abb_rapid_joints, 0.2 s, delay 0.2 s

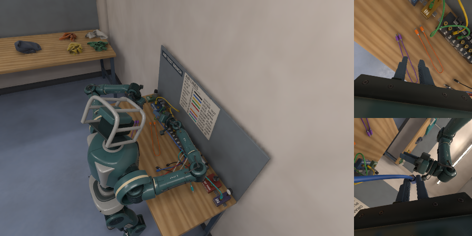R joints 97 15 -91 97 -24 24 -21, 371 204 375, -21 95 -21, -78 -4 63, 16. L joints 122 91 -97 132 -89 103 -112, 334 381 284, 25 14 -96, 47 -89 -1, 27. Torso joints 464. Base. Camera -124 -667 1344, 43 56 -70, 86 -50 13
T_ROB_R: MoveAbsJ [97.2,14.6,-91.2,96.6,-24.2,23.7,-21.2], vmax, fine, tool0;
T_ROB_R: g_MoveTo 15.7;
T_ROB_L: MoveAbsJ [121.6,90.6,-97.3,132.4,-89.4,102.6,-112.1], vmax, fine, tool0;
T_ROB_L: g_MoveTo 26.8;
Set_torso [464.1];
Set_base [0.0,0.0,0.0];

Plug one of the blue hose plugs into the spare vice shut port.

T_ROB_R: MoveAbsJ [106.0,9.2,-88.3,94.2,-16.0,11.3,-6.6], vmax, fine, tool0;
T_ROB_R: g_MoveTo 0.1;
T_ROB_L: MoveAbsJ [121.6,90.8,-97.2,132.5,-89.4,102.5,-112.3], vmax, fine, tool0;
